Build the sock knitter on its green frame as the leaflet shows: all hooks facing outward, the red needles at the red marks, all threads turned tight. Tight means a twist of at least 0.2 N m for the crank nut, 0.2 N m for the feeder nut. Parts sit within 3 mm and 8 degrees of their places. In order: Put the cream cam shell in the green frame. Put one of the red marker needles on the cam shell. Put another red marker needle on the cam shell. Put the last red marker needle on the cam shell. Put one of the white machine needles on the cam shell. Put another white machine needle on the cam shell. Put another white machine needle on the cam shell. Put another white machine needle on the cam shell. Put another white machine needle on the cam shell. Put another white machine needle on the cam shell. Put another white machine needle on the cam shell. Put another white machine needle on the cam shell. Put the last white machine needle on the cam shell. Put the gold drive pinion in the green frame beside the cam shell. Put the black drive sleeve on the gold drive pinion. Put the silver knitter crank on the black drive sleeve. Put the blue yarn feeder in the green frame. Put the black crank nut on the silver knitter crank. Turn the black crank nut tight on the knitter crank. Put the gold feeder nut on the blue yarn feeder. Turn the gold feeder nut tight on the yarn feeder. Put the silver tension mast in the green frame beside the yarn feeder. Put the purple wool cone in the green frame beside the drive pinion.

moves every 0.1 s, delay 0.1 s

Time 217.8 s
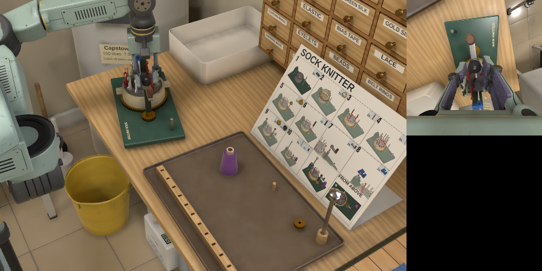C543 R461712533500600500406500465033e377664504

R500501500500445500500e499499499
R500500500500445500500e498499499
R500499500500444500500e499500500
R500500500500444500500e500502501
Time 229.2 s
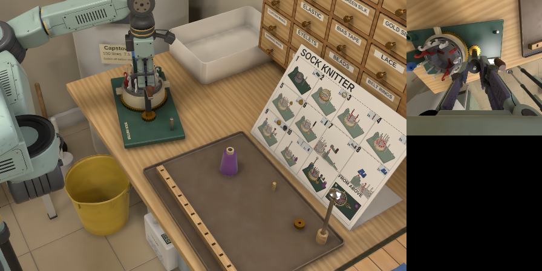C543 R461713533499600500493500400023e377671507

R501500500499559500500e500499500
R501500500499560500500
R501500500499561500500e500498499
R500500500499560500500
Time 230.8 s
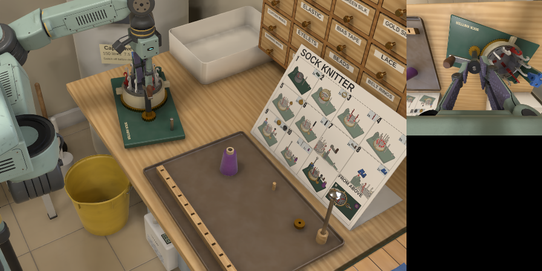C543 R461713533500600499449501586023e377674508

hold
R500499500500500500500
R500500500
hold
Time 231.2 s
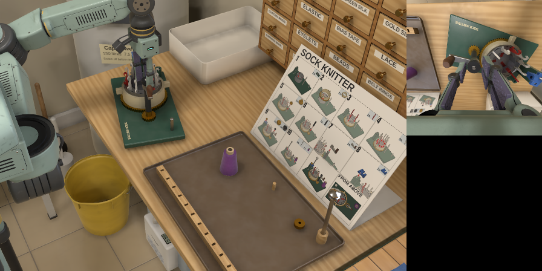C543 R461713533500600500449500586033e377674508

hold
hold
R500493499500499500500
R502484498500497500500
R508475493501491499500
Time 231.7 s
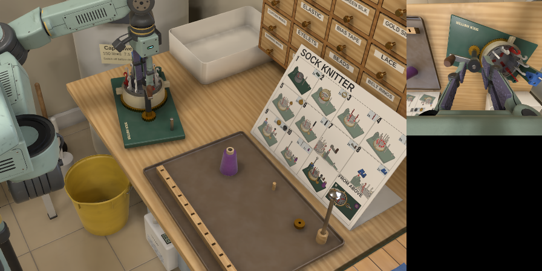C543 R462709533500600500447500585033e378672508

R515472487501483499500
R523478478501472499500
R530488471502463499505
R534499467503457498500e523486501
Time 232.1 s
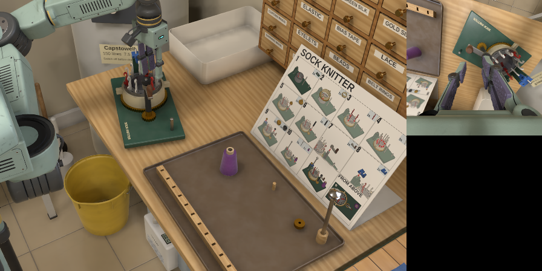C543 R469701526501600502424500565033e382665507

R535506466503455498500e526492504
R537510466503454498500e533496506
R537511465503454499500e538493504
R536512466503455500500e542496504
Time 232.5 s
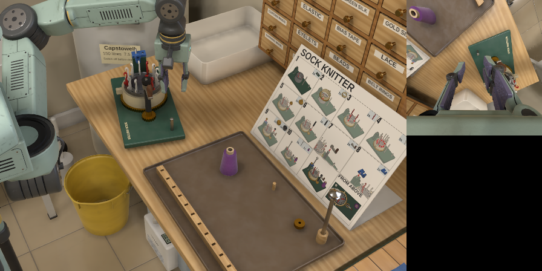C543 R487704509499600508400499495038e398659508

R535512466503455500500e547500504
R536512465503454501500e550500501
R536512465503454501500e552502498
R536512465503453502500e553503494
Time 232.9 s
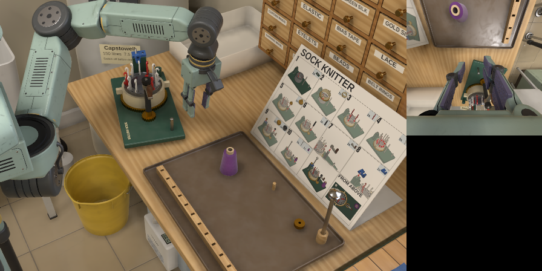C543 R502709495491599510425499434038e420659509

R535513465502454502500e550499489
R535512465502454502500e548495484
R536511464501454502500e547504486
R536511464501454502500e545513488
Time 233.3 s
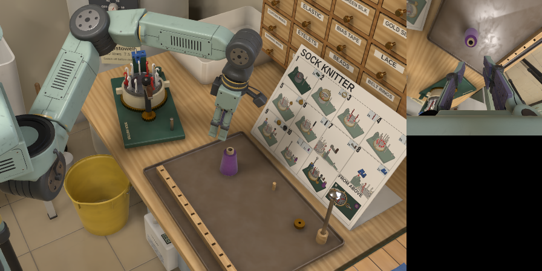C543 R518714479482598503484500401038e442659503

R536513465500455503500
R536513465499454503500
R536512464499454502500
R536511465499455501500
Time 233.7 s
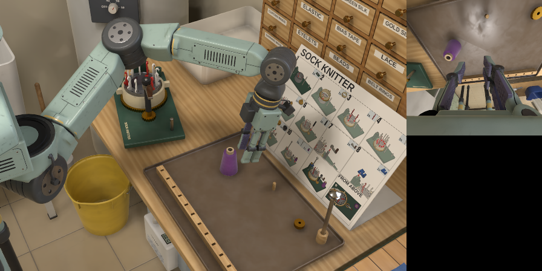C543 R533720464479597489550501413038e459663496

R536512465498454501500e524511487
R537513464497453501500e522517490
R536513465497455501500e518515491
R535515466497456500500e515507490
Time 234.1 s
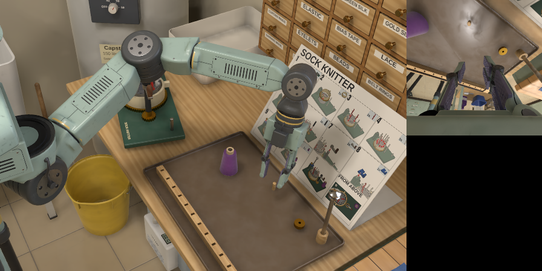C543 R549725449489596475593501463038e469668490

R534519469497458499500
R528525475497466499500
R520529482498475499500
R511525490499485499500
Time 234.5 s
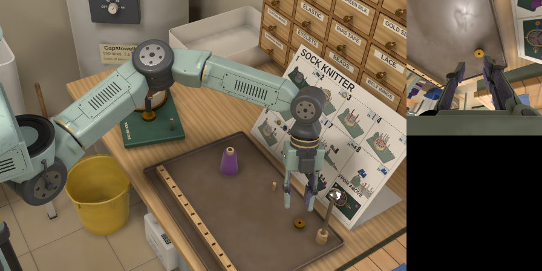C543 R560734438501595470600501509038e473670487

R505517496499493499500
R502508500
R500503501
hold
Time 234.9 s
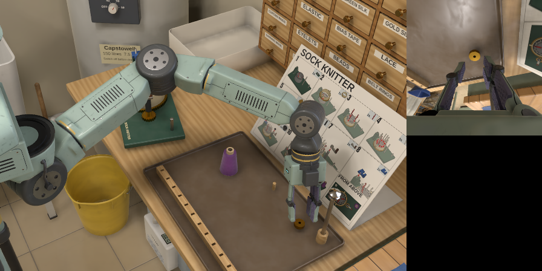C543 R562740436505595469598501519038e475673486

hold
R500504501
R500509502
R500515502
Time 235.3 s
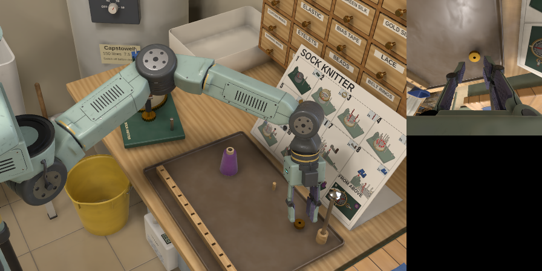C543 R562741437505595469598501519038e475673487

R500517502
R500514501500500499500
R500509500
hold
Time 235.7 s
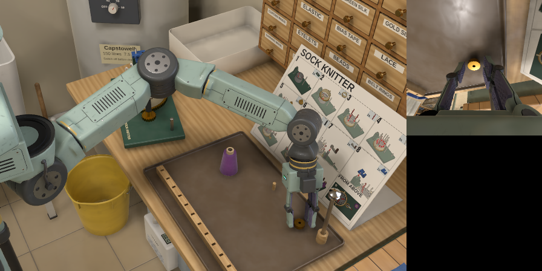C543 R562748437506595469598500519038e475676488

R500501500
R500500500500500500462
hold
hold
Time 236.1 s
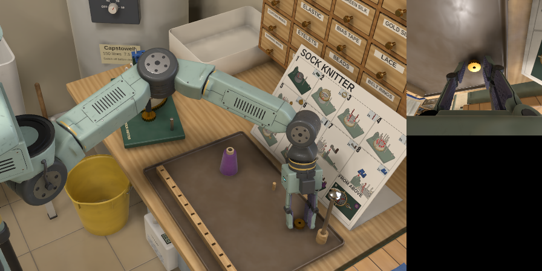C543 R562748437506595469598500519033e475676488

hold
hold
hold
hold
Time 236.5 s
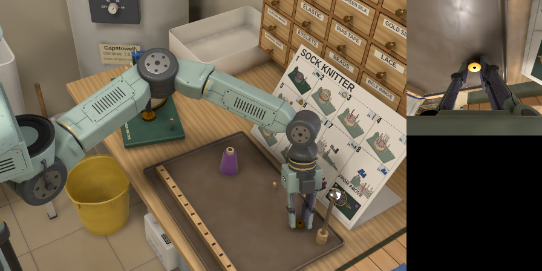C543 R562748437506595469598500519024e475676488

hold
hold
hold
R500493501
R498484503
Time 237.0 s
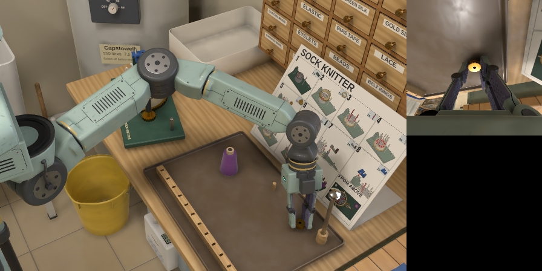C543 R562748437506595469598500519023e475676488

R494473509500499500500
R488467517500498500500
R481467529500496500500
R474473538500495501500e467493525
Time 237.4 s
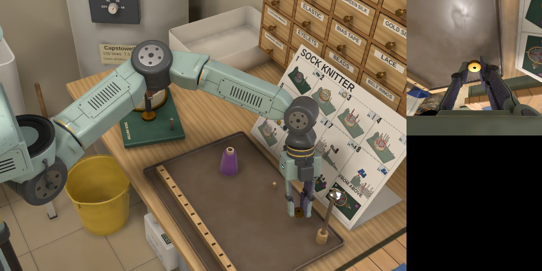C543 R559736443507595470598499521023e467668492

R470481546500494501500e462500529
R467486551500494501500
R466489551499494501500e458502526
R466490552500494501500e457508525
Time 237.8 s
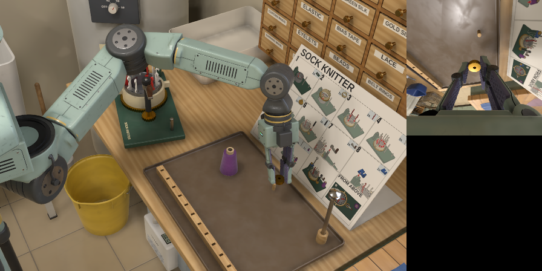C543 R545728462510595471595499530023e449668504

R466492553500493501500
R465492552500493501500
R465491551500494501500
R465491552500494500500
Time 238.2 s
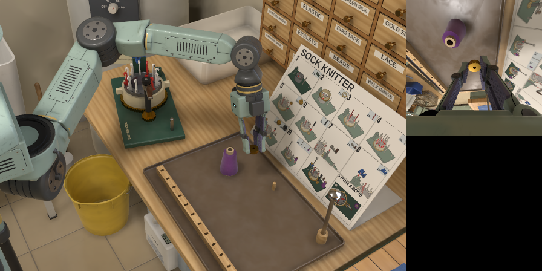C543 R530724485512595472592500539023e431668511

R464491552500493500500
R462491551500493501500
R462491550500493501500
R462491549500493500500
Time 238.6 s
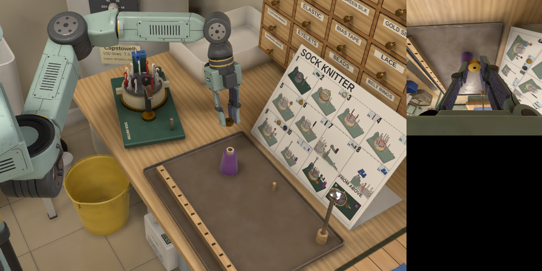C543 R514720507515595473587500548023e414667513

R462491549500493500500
R461491549500493501500e472503500
R460491549500494501500
R460492548500494500500
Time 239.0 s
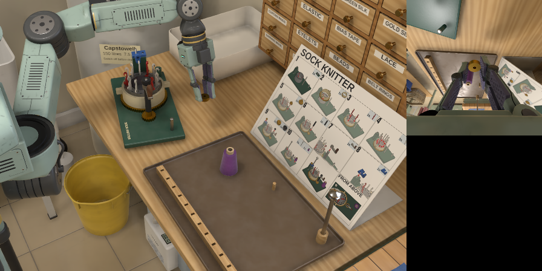C543 R498716527518595474582500557023e401668513

R459491548501493500500
R458490548501493501500
R458490547500493501500
R458491547500493500500
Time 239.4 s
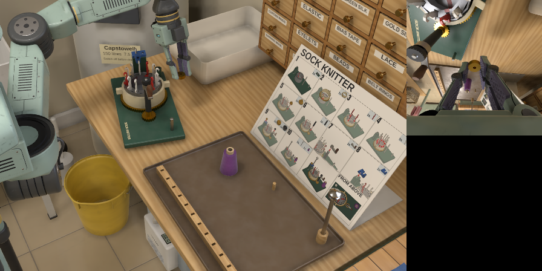C543 R480712548520595476576500565023e394668511

R458492546501493500500
R458492546501493501500
R459493545500494501500
R461495544500494501500
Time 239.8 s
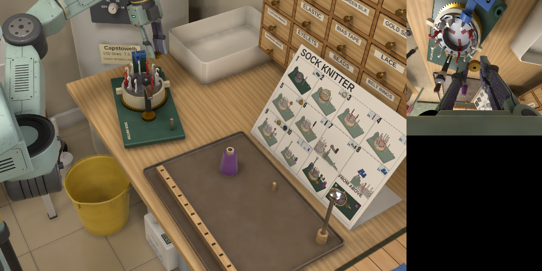C543 R461708568523595478569500572023e393669512

R468502536501495501500
R475509528501496500500
R485513516501497500500
R494513508
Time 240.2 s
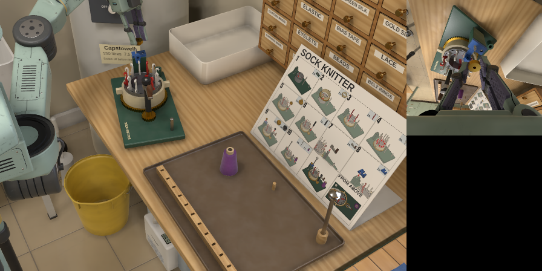C543 R448710582524595480564500577023e397672513

R499507502
hold
hold
hold
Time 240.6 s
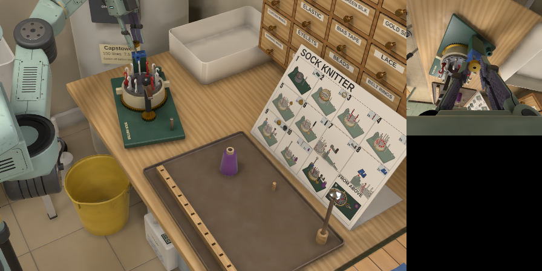C543 R447713582524595481563500578023e397673514

R500502501
R500504501
R500509500
R500512500
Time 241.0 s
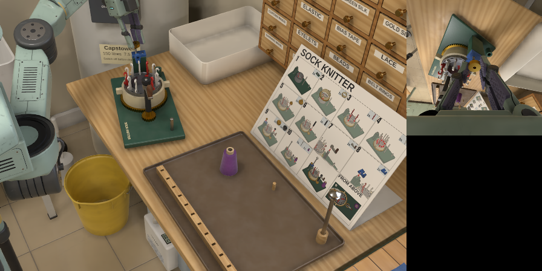C543 R448715583524595481563500578023e396674514

R500511500
R501509501
hold
R501501501
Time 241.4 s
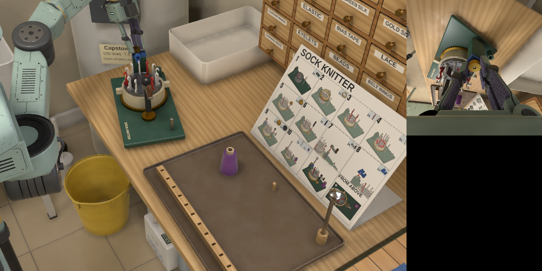C543 R447718582524595480563500578023e395675514

hold
hold
R501500501500500500510
R501500501500500500508
hold
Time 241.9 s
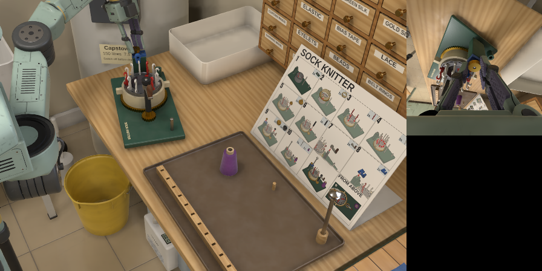C543 R447718583524595480563500577027e395675514

hold
R500500500502500502500
R501501499505500505500
R501501499508500509500
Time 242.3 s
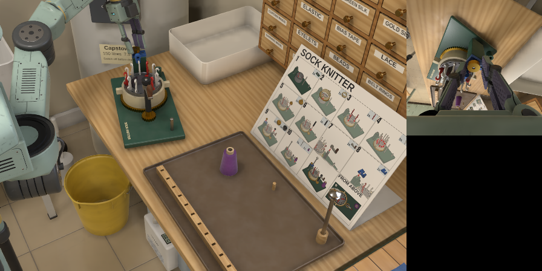C543 R448718583521596483563500577031e394674513

R501501499511500513500e496481493
R501501498511500514500
R501501498509500511500
R501501499506500507500
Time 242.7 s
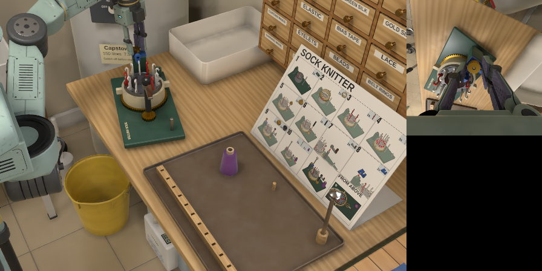C543 R448719582503600498563500578031e393667511

hold
hold
hold
R500500500500476500500
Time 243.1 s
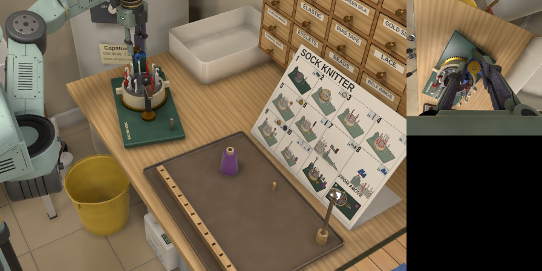C543 R448719582500600500563500578031e393666510

R500500500500452500500
R500499500500443500500
R500500500500443499500
R500500500500441500500
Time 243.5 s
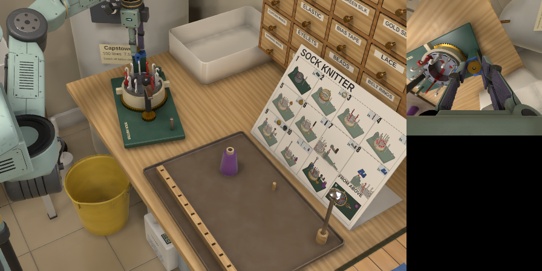C543 R448719582500600500502500600031e394664510

R500500500500446500468
R501500500500467500500
R500500500500488500500
hold
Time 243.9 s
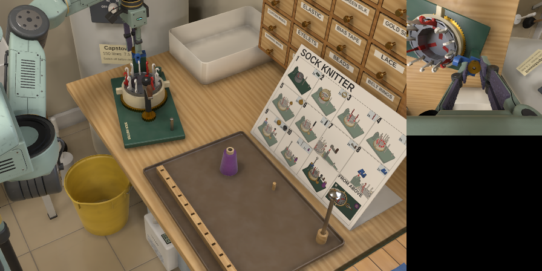C543 R448719582500600500443500582023e395661509

hold
hold
R500500500500504500500
R500500500500523500500
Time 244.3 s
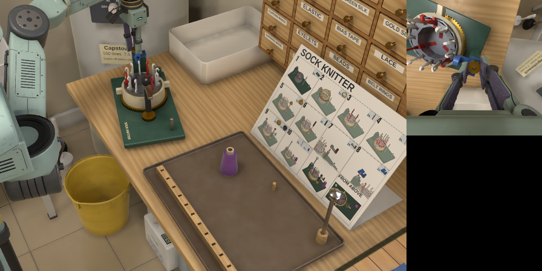C543 R448719582500600500444500583023e395661509

R500500500500544500500
R500500500500554500500
R500500500500554500500
R500500500500555500500
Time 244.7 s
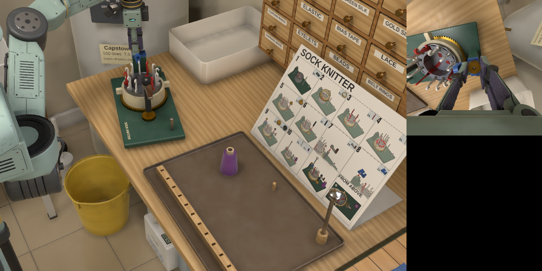C543 R448719582500600500513500599023e394664510

R500500500500555500500
R500500500500556500500
R500500501500556500500
R500500501500556500500
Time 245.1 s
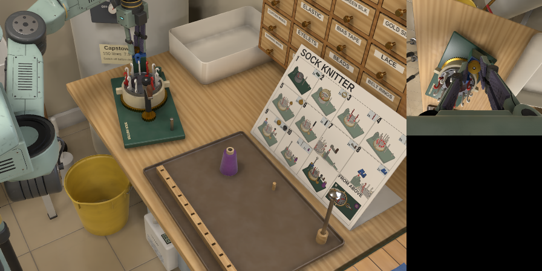C543 R448719582500600500581500558023e393667511

R500500501500555500500
R500500501500555500500
R500500501500551500500
R500500501500534500500
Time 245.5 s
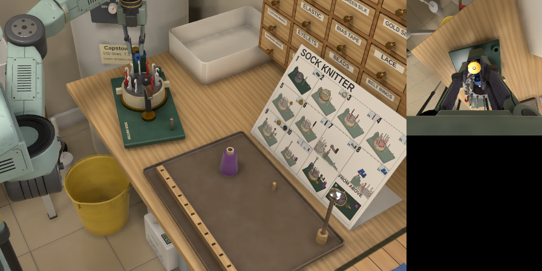C543 R448719582500600500598500482023e392670512

hold
hold
hold
R501500501500500500510
R501500501500500500508
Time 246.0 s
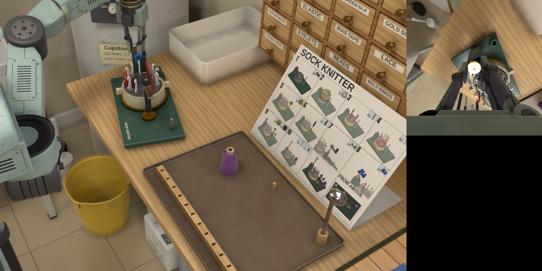C543 R448719582500600500596500472023e392670512

hold
hold
R500499500500487500500
R500500500500466500500
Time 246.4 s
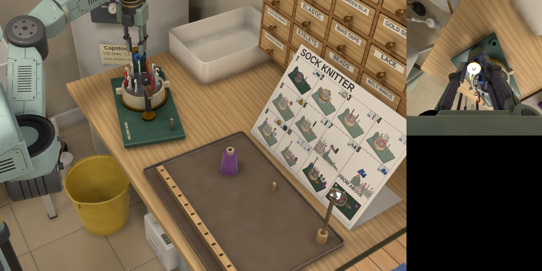C543 R448719582500600500596500472031e393670512

R500500500500450500500
R500500499500445500500
R500500499500445500500
R500500500500445500500
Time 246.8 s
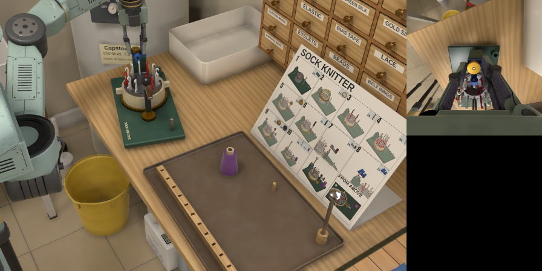C543 R448719582500600500590500544031e393667511

R500500501500445500500
R500500500500445500500
R500500500500444500500
R500499500500445500500
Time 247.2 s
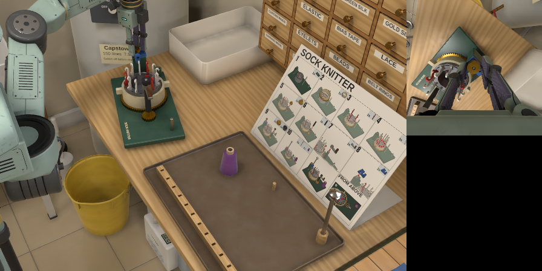C543 R448719582500600500529500596031e394665510

R500500500500445500500
R499500500500445500500
R499500500500456500469
R500500500500479500500
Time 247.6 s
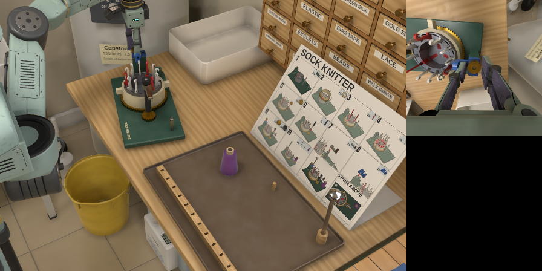C543 R448719582500600500452500587031e395662509

hold
hold
hold
hold
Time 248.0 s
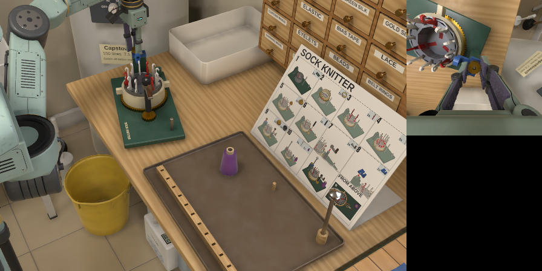C543 R448719582500600500443500582024e395662509

hold
hold
R500499500500512500500
R500499500500534500500
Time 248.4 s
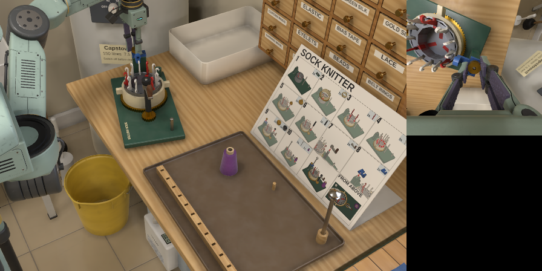C543 R448719582500600500445500583023e395662509

R500499500500549500500
R500499500500555500500
R500499500500555500500
R500499500500555499500
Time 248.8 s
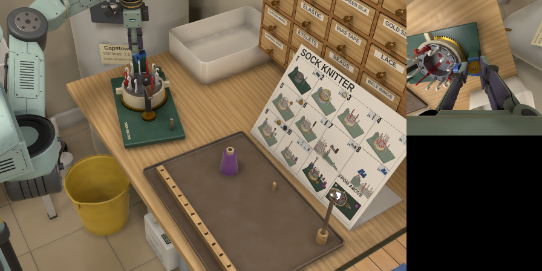C543 R448719582499600500512500599023e394665510

R500499501500556500500
R500499501500556500500
R500499500500556500500
R501499500500554500500
